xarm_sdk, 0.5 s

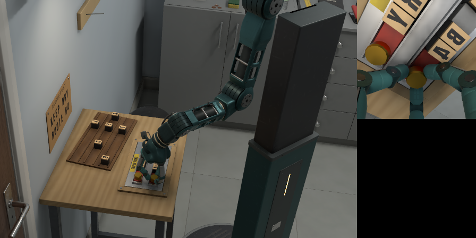R 107 368 37, 1 0 -100, -62 -79 0, 22, tips 0 -20 152, 17 10 151, -16 9 152. Base. Camera -946 1174 1239, 62 -53 -58, -61 -79 7
arm.set_servo_cartesian([106.5, 368.0, 36.7, -179.8, -0.3, -38.2])
arm.set_gripper_position(126)
arm.move_thumb(0.0, -20.0, 151.6)
arm.move_index(16.6, 9.6, 151.3)
arm.move_middle(-16.1, 9.3, 151.8)
base.move(0.0, 0.0, 0.0)

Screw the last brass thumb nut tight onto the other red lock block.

arm.set_servo_cartesian([106.9, 368.0, 36.1, -180.1, -0.2, -98.0])
arm.set_gripper_position(40)
arm.move_thumb(0.0, -15.3, 149.5)
arm.move_index(10.5, 5.5, 148.3)
arm.move_middle(-7.4, 3.4, 147.8)
